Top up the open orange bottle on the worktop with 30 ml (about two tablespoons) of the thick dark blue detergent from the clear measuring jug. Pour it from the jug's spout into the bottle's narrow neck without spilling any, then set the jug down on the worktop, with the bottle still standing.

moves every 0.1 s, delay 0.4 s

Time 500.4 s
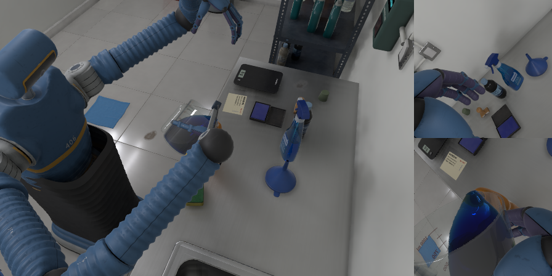C552 R487676402430532564559577525113t514480641i522608641m505607642r489605638e420679284 L508630462500600500406500535116t515527639i523389642m506389642r489389637e479665555

hold
hold
hold
hold
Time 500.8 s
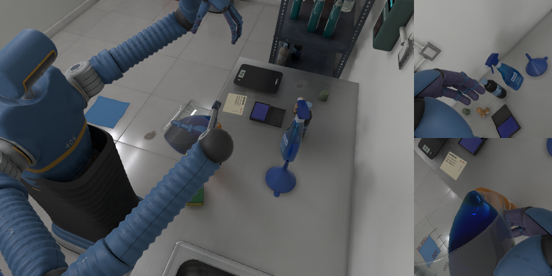C552 R487676402430532564559577525113t514480641i522608641m505607642r489605638e420679284 L508630462500600500406500535116t515527639i523389642m506389642r489389637e479665555

hold
hold
hold
hold
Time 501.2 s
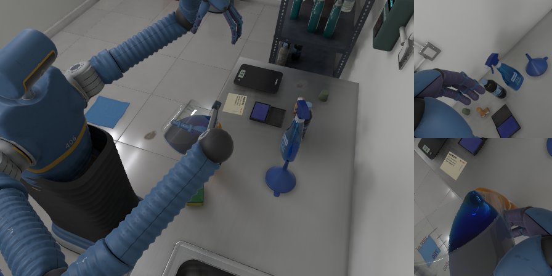C552 R487676402430532564559577525113t514480641i522608641m505607642r489605638e420679284 L508630462500600500406500535116t515527639i523389642m506389642r489389637e479665555

hold
hold
hold
hold
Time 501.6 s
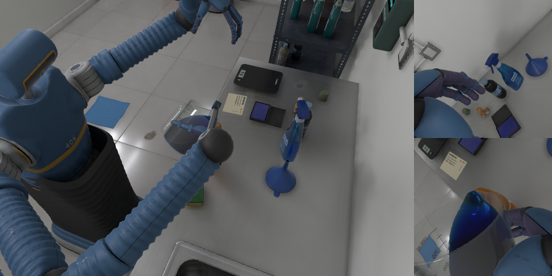C552 R487676402430532564559577525113t514480641i522608641m505607642r489605638e420679284 L508630462500600500406500535116t515527639i523389642m506389642r489389637e479665555

hold
hold
hold
R498497499
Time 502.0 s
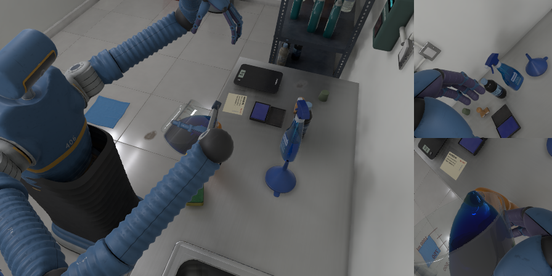C552 R487676402430532564559577525113t514480641i522608641m505607642r489605638e420679284 L508630462500600500406500535116t515527639i523389642m506389642r489389637e479665555

R498497499499500501500
R499497499
R499497499500500500500
hold
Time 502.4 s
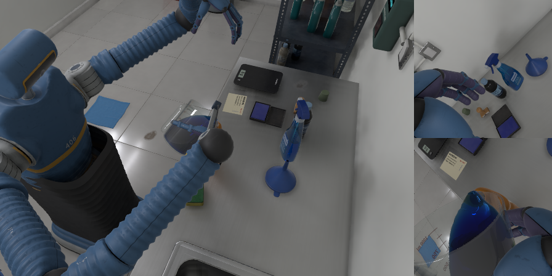C552 R487676402430532564559577525113t514480641i522608641m505607642r489605638e420679284 L508630462500600500406500535116t515527639i523389642m506389642r489389637e479665555

R499497498
hold
hold
hold
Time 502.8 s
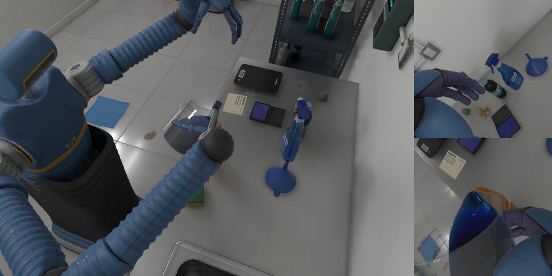C552 R487676402430532564558578525113t514480641i522608641m505607642r489605638e420678284 L508630462500600500406500535116t515527639i523389642m506389642r489388637e479665555

hold
hold
hold
hold
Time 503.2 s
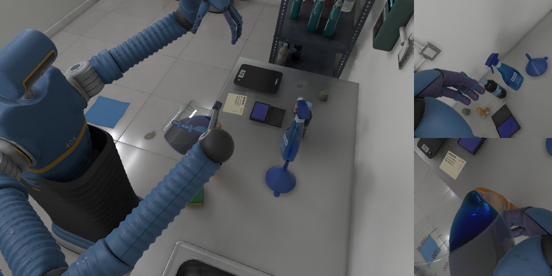C552 R487676401430532564558578525113t514480641i522608641m505607642r489605638e420679284 L508630462500600500406500535116t515527639i523389642m506389642r489389637e479665555

hold
hold
hold
hold
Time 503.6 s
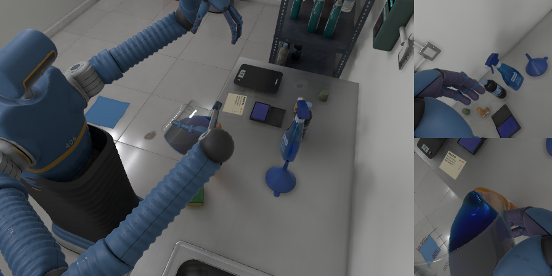C552 R487676401430532564558578525113t514480641i522608641m505607642r489605638e420679284 L508630462500600500406500535116t515527639i523389642m506389642r489389637e479665555

hold
R497496500e501497502
R496496501
hold
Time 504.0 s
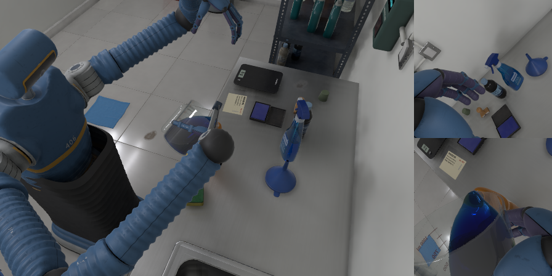C552 R487676401430532564558578525113t514480641i522608641m505607642r489605638e420679284 L508630462500600500406500535116t515527639i523389642m506389642r489389637e479665555

hold
hold
R499495499
R498496499500500499500
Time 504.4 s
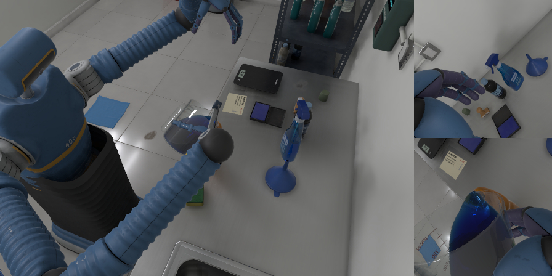C552 R486675402430532564558577525113t514480641i522608641m505607642r489605638e420677284 L507630462500600500406500535116t515527639i523389642m506389642r489388637e479664556

R498498499501500498500
R498499499502500496500
R498498499503500494500
R498497499504500493500
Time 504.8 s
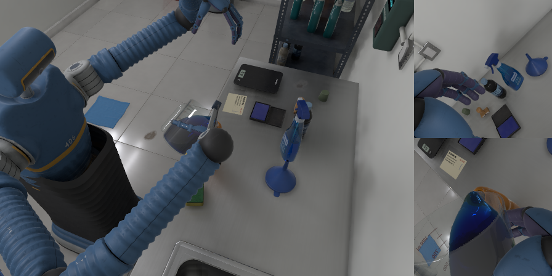C552 R487676402430532564558578525113t514480641i522608641m505607642r489605638e420677284 L508630462500600500406500535116t515527639i523389642m506389642r489388637e479664556

R498497498504500493500
R498498499504500494500
R498498500504500494500
R499499500502500496500
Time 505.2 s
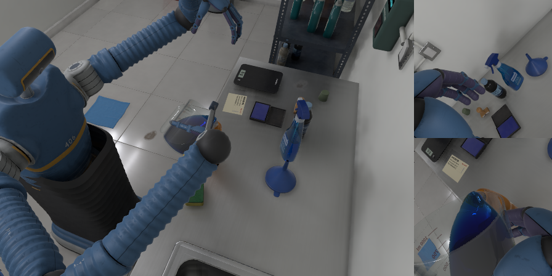C552 R487676402432534565562574527113t514480641i522608641m505607642r489605638e419679282 L508630462500600500406500535116t515527639i523389642m506389642r489388637e479664556

R499499499501500497500
hold
hold
hold
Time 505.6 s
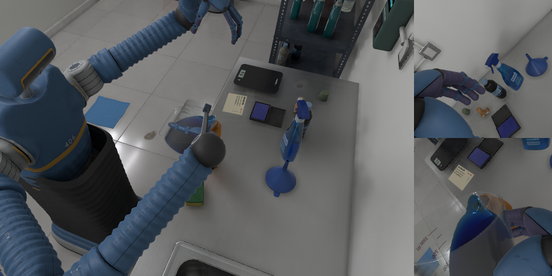C552 R487677402435537567569565532113t514480641i522608641m505607642r489605638e417683280 L508630462500600500406500535116t515527639i523389642m506389642r489388637e479664556

hold
hold
hold
hold
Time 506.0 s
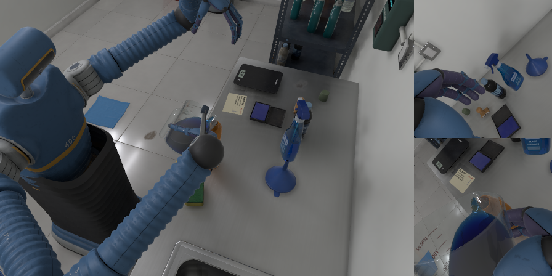C552 R487677402436537567570563532113t514480641i522608641m505607642r489605638e416683279 L508630462500600500406500535116t515527639i523389642m506389642r489388637e479664556

hold
hold
hold
hold
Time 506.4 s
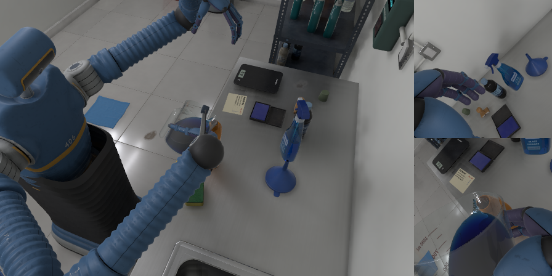C552 R487677402436537567570563532113t514480641i522608641m505607642r489605638e416683279 L508630462500600500406500535116t515527639i523389642m506389642r489388637e479664556

hold
hold
hold
hold
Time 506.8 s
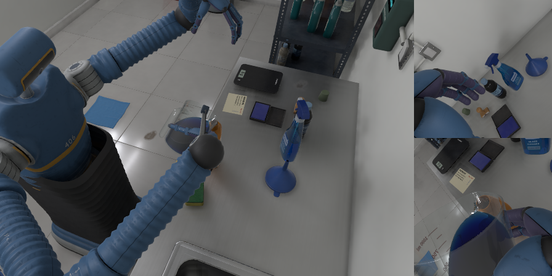C552 R487677402436537567570563532113t514480641i522608641m505607642r489605638e416683279 L508630462500600500406500535116t515527639i523389642m506389642r489388637e479664556

hold
hold
hold
hold
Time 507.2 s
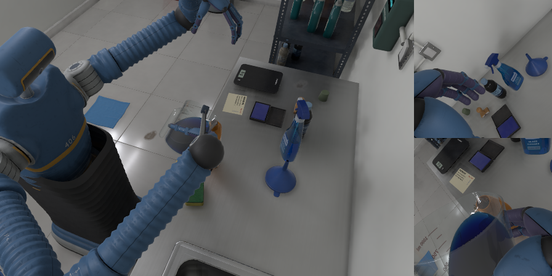C552 R487677402436537567570563532113t514480641i522608641m505607642r489605638e417683279 L508630462500600500406500535116t515527639i523389642m506389642r489388637e479664556

R496498497501500498500
R493499495502500496500
R489501493504500494500
R486502491505500493500
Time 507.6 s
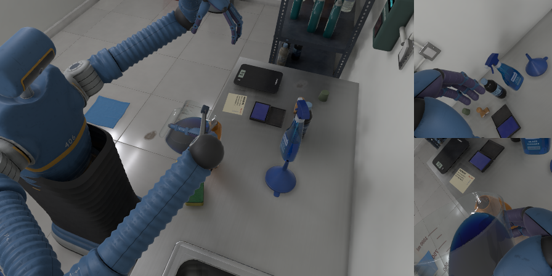C552 R487677402436537567570563532113t514480641i522608641m505607642r489605638e417683279 L508630462500600500406500535116t515527639i523389642m506389642r489388637e479664556

R483503489505500491500e481514482
R481502487506501489500e477517479
R480504483507501487500e471522476
R484505479508503486500e468524476
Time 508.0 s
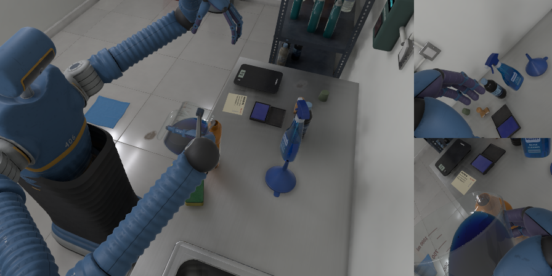C552 R484679400438539569574557535113t514480641i522608641m505607642r489605638e412687275 L508630462500600500406500535116t515527639i523389642m506389642r489388637e479664556

R501504472506507487500e471519480
R519507466504511489500e477517485
R532504464502514492500e482510489
R536501465501515493500e486504492
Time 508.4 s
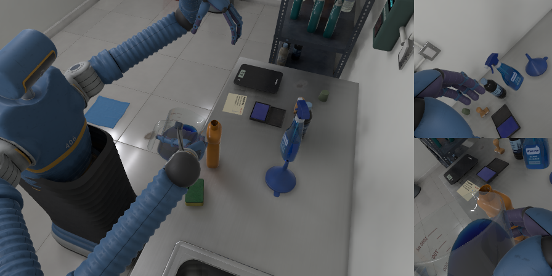C552 R477682394447542573583540538113t514480641i522608641m505607642r489605638e399695265 L508630462500600500406500535116t515527639i523389642m506389642r489388637e479665555

R536502466500515494500e489501494
R536505466500515494500e489502494
R536504465501515494500e492502496
R536503465501516494500e494502497
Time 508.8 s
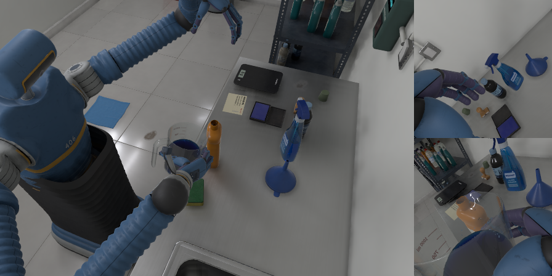C552 R487685381467544583594525524113t514480641i522608641m505607642r489605638e391699259 L508630462500600500406500535116t515527639i523389642m506389642r489388637e479665555

R537503466500516494500e498501499
R538504467500516494500e500501500
R539503468500515494500e502500501
R538504468500515493500e504500502
